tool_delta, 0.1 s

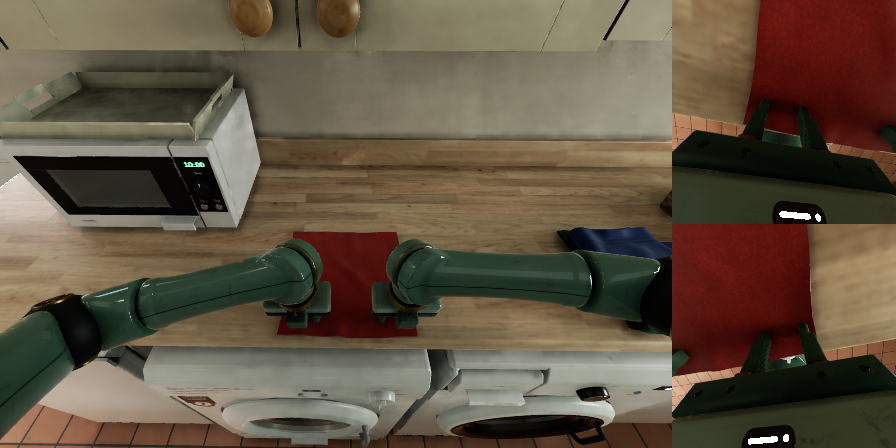R 119 535 260, 0 99 16, 100 0 -1, 40. L -65 536 261, 0 99 16, 100 0 0, 40. Base. Head 0 46. Camera 1462, 0 72 70, 100 0 0

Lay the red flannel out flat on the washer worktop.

R509500485500500500505 L501500485500498500506 B500500500
